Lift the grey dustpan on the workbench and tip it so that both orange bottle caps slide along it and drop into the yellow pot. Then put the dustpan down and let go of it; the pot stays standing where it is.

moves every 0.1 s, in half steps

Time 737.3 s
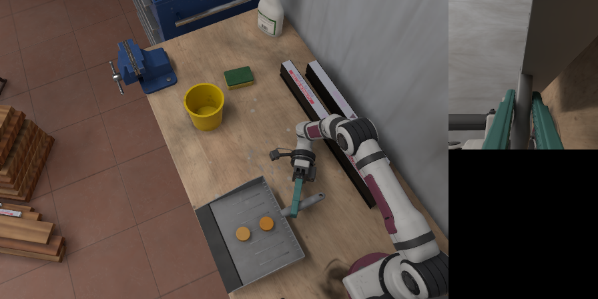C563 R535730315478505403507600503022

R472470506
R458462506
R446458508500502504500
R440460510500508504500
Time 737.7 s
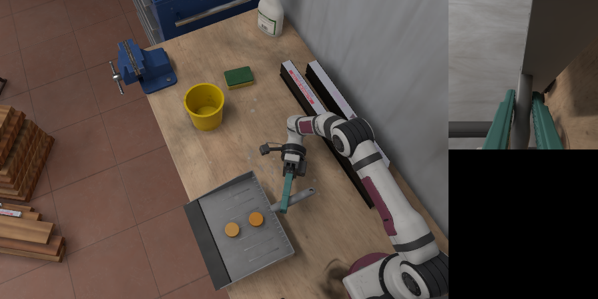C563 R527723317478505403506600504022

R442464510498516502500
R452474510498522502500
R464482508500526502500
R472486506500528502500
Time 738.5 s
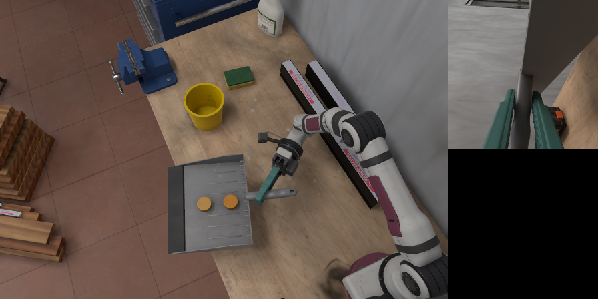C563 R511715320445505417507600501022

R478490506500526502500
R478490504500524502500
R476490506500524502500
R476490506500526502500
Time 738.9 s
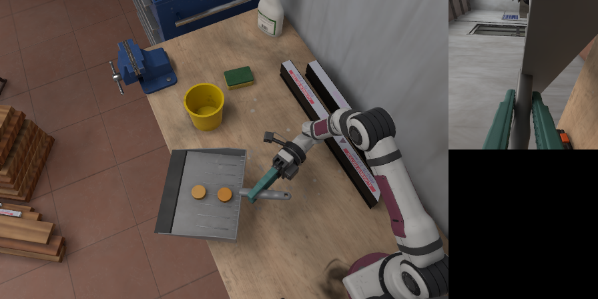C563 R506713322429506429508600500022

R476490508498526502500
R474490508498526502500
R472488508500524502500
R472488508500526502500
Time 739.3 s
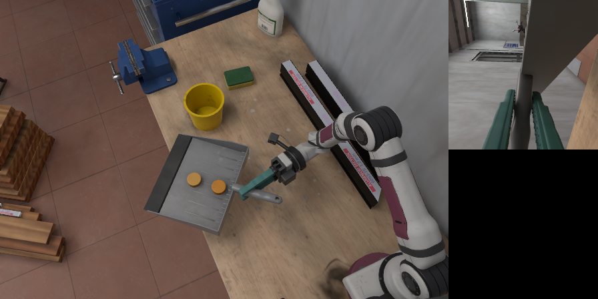C563 R500711323416505445507600498022

R472490508500526502500
R474492508500524502500
R474490510500524502500
R476490508500526502500
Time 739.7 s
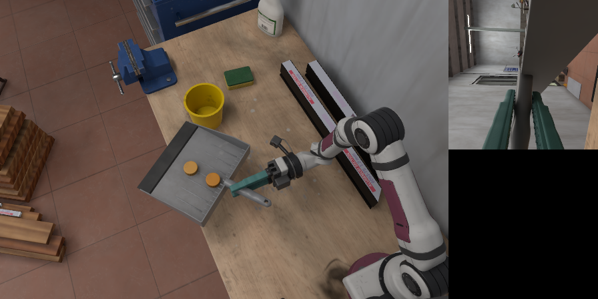C563 R494710325407505463507600496022

R476492508500526500500
R476492508500524500500
R476492508502524502500
R476494508502524502500
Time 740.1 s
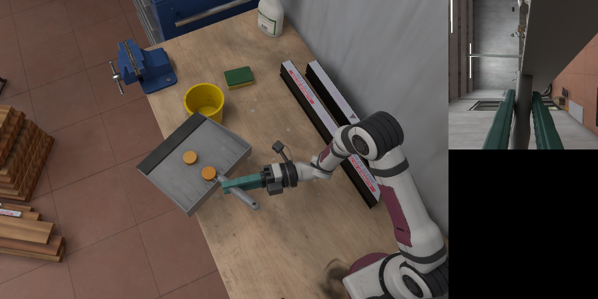C563 R489708327402505483506600495022

R476494508500526502500
R478492508500526502500
R478494508500524502500
R478494508500524502500
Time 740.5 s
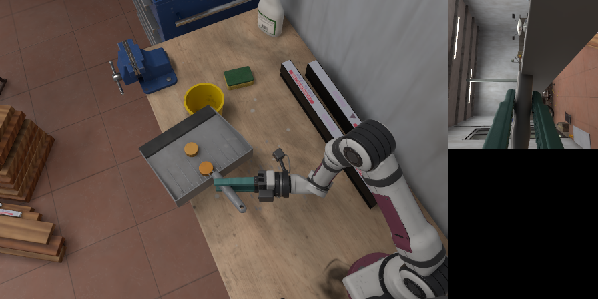C563 R484707329400505504505600493022

R478494508500524502500
R478494508502524500500
R478494510502526500500
R478496510500526502500
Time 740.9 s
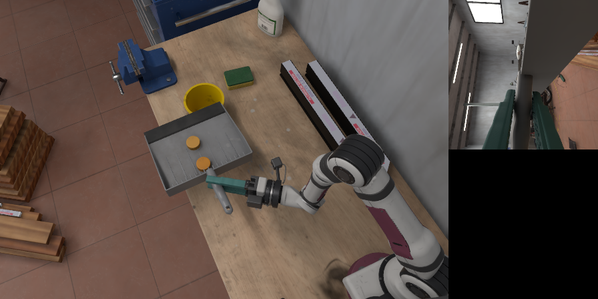C563 R479706331403506524504600492022

R478496508500524502500
R478496508502524502500
R478496508502524500500
R478496508502524500500
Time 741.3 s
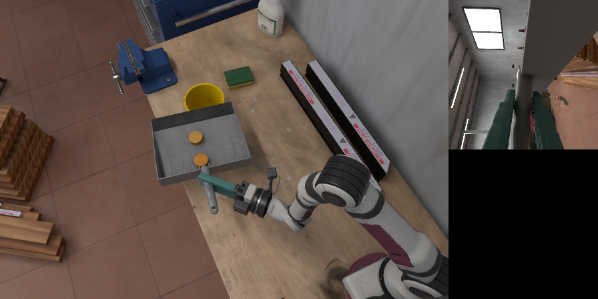C563 R474706333410506542503600491022

R480498508500522502500
R482498506502516502500
R486500504502512500500
R490500502502508500500
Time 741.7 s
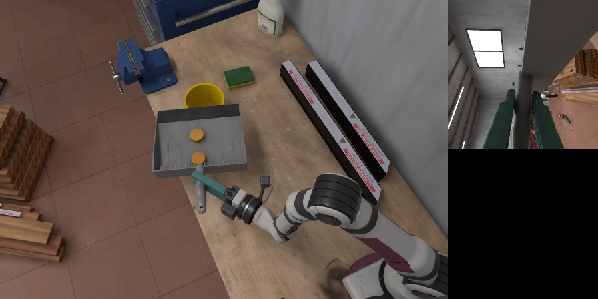C563 R471706335416506554501600491022

R492500502502504500500
hold
hold
R500498500504500500500
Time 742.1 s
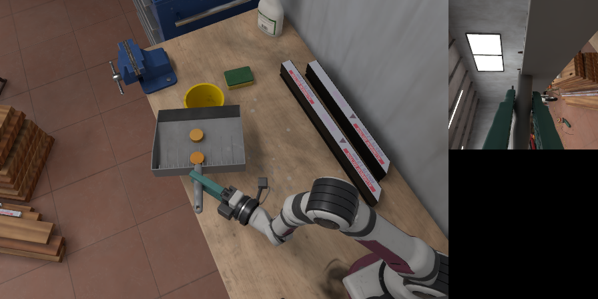C563 R470706335418506556501600491022

hold
hold
R500494500500500500500
R502488504496500500500
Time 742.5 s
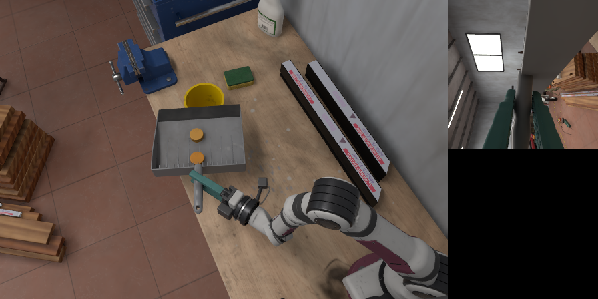C563 R470705335418506557501600491022

R504480510492502500500
R504474518488502500500
R506472528482502500500
R508470536480504500500
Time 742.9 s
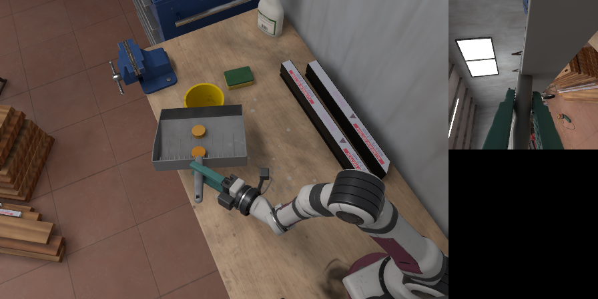C563 R471700340418515556502597477022

R508462536478504498500
R504454534476504500500
R500446534476502500500
R500442534474500500500
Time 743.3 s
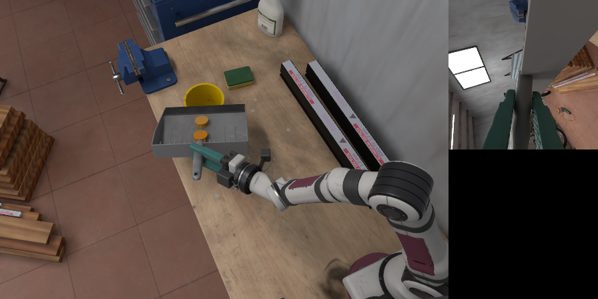C563 R471691347420527553503590457022

R500442536474500502500
R500446538474502502500
R500454536478502500500
R500464532482500500500
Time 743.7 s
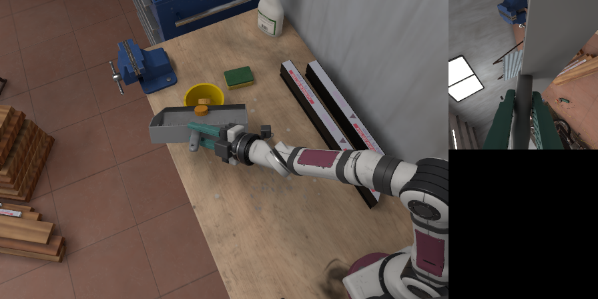C563 R471680355420538546502579439022

R500472526486500500500
R500476524488500500500
R500478522490500502500
R500480520492500502500
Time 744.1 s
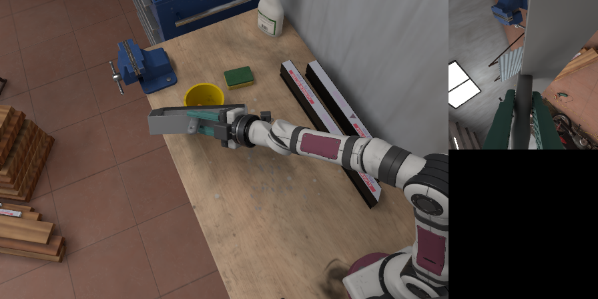C563 R471676359420542542502572431022

R498482520492502500500
R498484520492502500500
R498482520492500500500
R498482520490502500500
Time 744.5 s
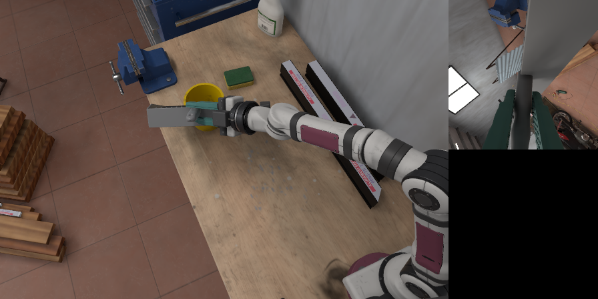C563 R471673363420546539502567426022

R496482522490502502500
R496480524490502502500
R496480526488504500500
R494480528486504500500
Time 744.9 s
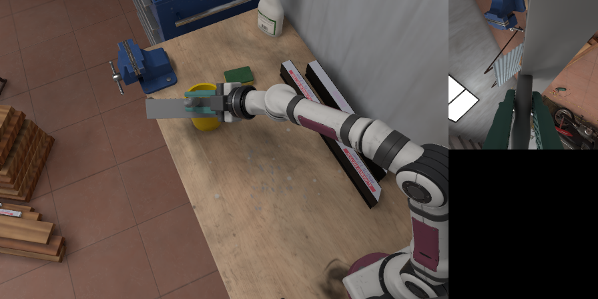C563 R470670368421550536501559419022

R494478534484504502500
R494478538482506502500
R492478546480508502500
R492478552476510502500
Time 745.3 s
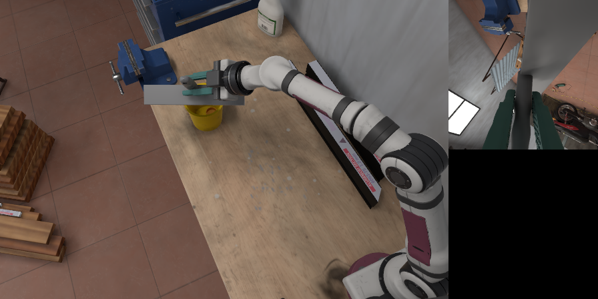C563 R469666377423555531497545411022

R494478558474510504500
R494478562474510506500
R496482556478508506500
R498486546482508504500
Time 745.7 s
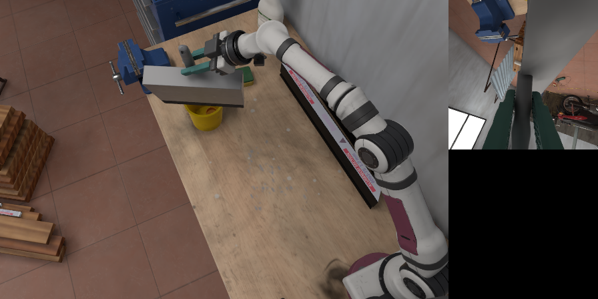C563 R468662389423559524491527404022

R500492530488506502500
R500494518494502502500
R500496508
hold
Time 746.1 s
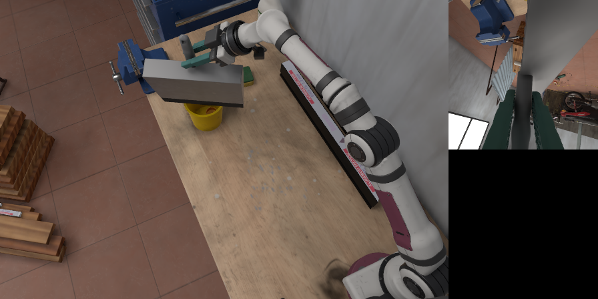C563 R468662392423560522489522403022

hold
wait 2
R504494490500496500500
R510490478500488502500
R520488462500478502500
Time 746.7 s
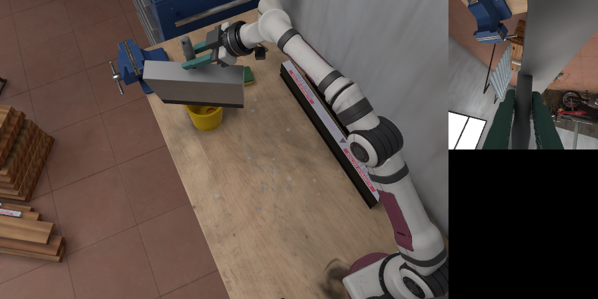C563 R469661391422560521491522403022

R528490448502470502500
R532494442506466502500
R534500442508464502500
R536508448510462502500
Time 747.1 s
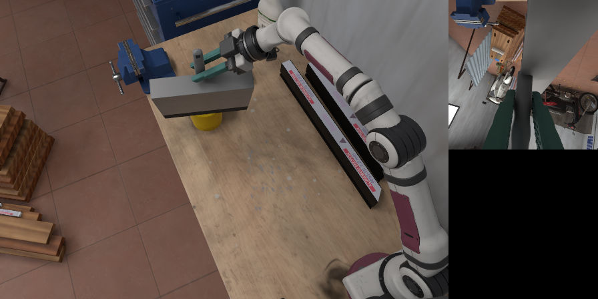C563 R474660380418557505512525404022

R536516452512462502500
R538522454512462502500
R540526454512464504500
R540532456512464506500
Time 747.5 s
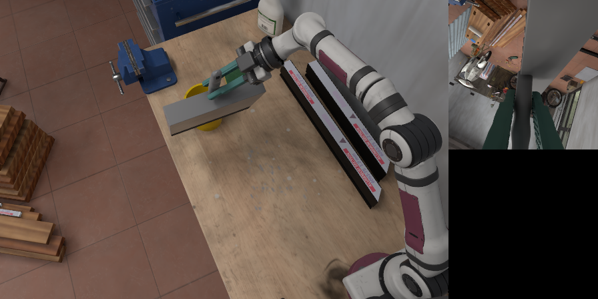C563 R483664368418555485539534414022

R540536458514464506500
R542538458514464508500
R542538456512464508500
R540538456512464510500
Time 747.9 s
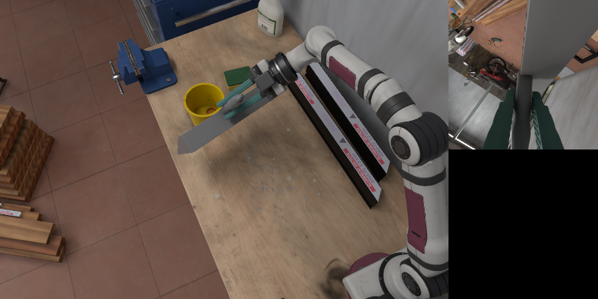C563 R492672359420552469556545431022

R540538458512464512500
R538538458510466514500
R538536458510466516500
R536536458510468518500
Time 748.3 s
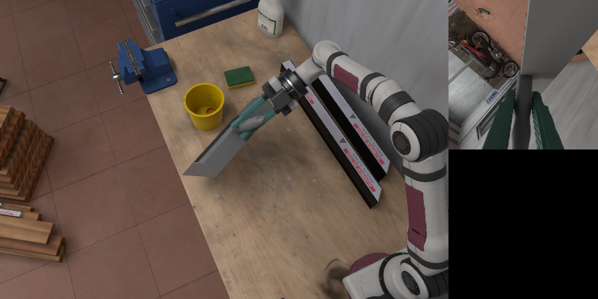C563 R500680350424546454565557450022

R532536458510468518500
R530536460510468520500
R530538462510470522500
R528538464510472522500
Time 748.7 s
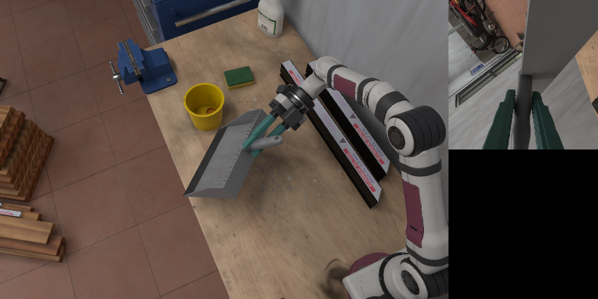C563 R507688341430538440564570470022

R526540464510470522500
R526542466508470522500
R526544468508472524500
R526548470508474524500
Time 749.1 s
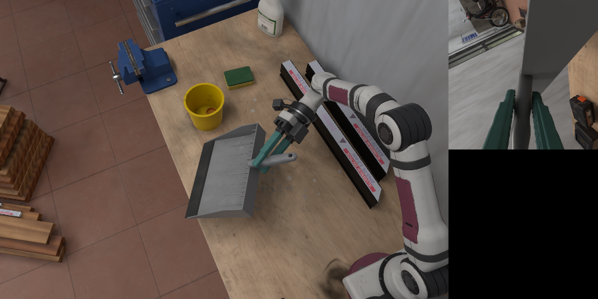C563 R512697334438531428555582488022

R528552472506472524500
R530556472504472526500
R532558472504474526500
R534564472504474526500
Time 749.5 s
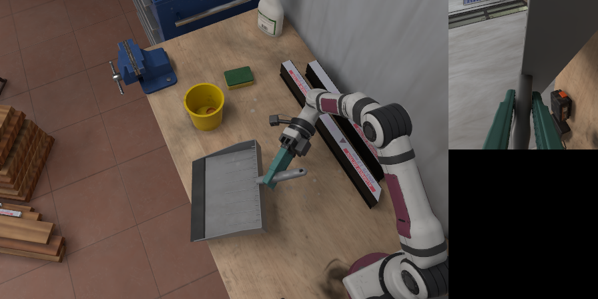C563 R519709328449522417540592500022

R536568472504472526500
R540574470502472526500
R542576470500474524500
R540572472498478522500
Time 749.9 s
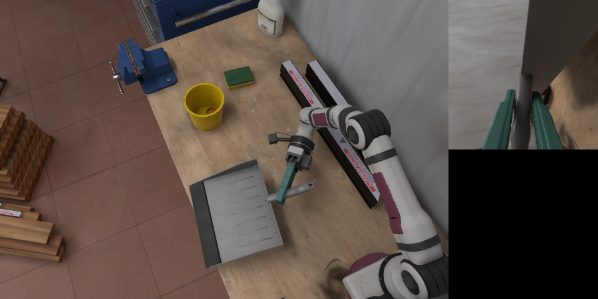C563 R527725321463514408521598507022

R536564476498482520500
R530556480498486516500
R524548484500490512500
R518538488500492508500
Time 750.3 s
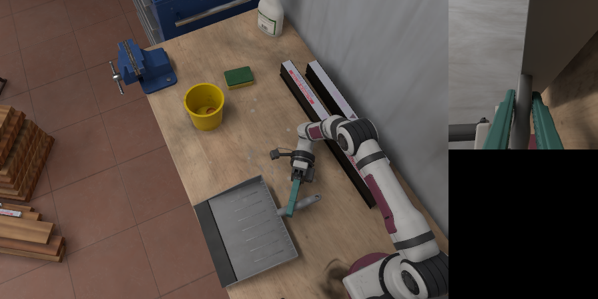C563 R534737317473509404509599507022

R512530492500494506500
R506522496
R502512498
hold
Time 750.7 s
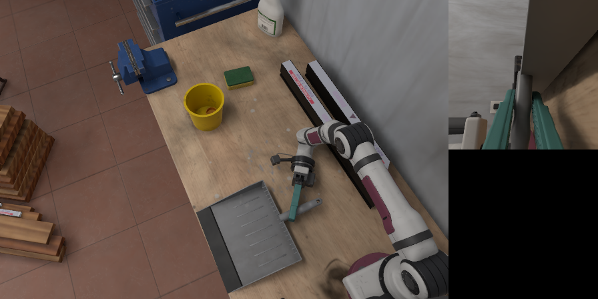C563 R536742315475508404506600507022

R500502500500500502500
hold
R500500500
R500500500498500500528
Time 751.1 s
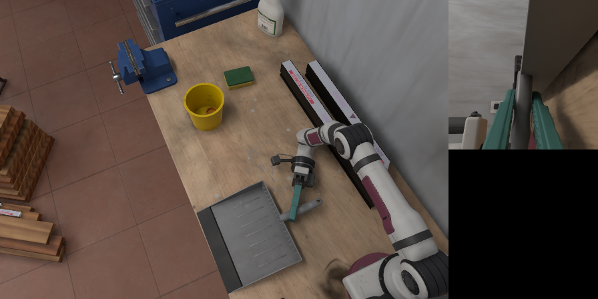C563 R536742315475508404506600507022

hold
R500500500500500502500
R500498500
hold
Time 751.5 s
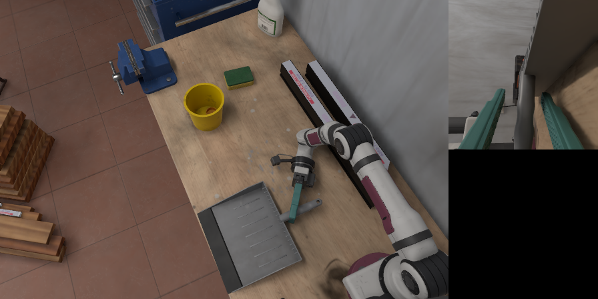C563 R536743315475507403506600506049

hold
R500500502
R498498510
R498496520
